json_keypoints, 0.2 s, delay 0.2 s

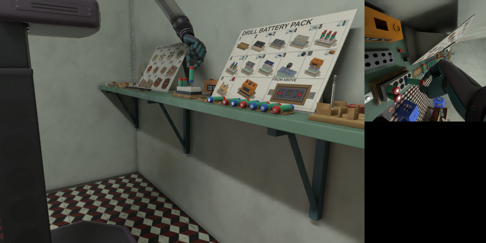R 524 9 930, -50 -25 -83, 50 -87 -4, 5, tips 16 33 124, 16 60 125, 7 45 63, -10 42 56, -22 42 51. Base. Camera -60 -867 907, 51 84 -19, 85 -52 0
{"arm": {"points": [584.6, 39.3, 1029.6, 518.2, 19.7, 930.8, 530.5, -1.7, 930.0], "thumb": [15.5, 32.9, 124.4], "index": [16.3, 60.3, 125.5], "middle": [6.8, 44.8, 63.1], "ring": [-10.3, 42.4, 55.8], "little": [-22.0, 41.8, 50.8]}, "base": [0.0, 0.0, 0.000]}

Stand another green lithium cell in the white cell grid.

{"arm": {"points": [589.9, 63.1, 1010.9, 522.4, 30.0, 916.8, 532.8, 13.0, 917.4], "thumb": [18.0, 49.0, 119.4], "index": [18.5, 44.6, 119.6], "middle": [6.8, 44.8, 63.5], "ring": [-10.4, 43.0, 55.8], "little": [-21.5, 41.8, 50.7]}}
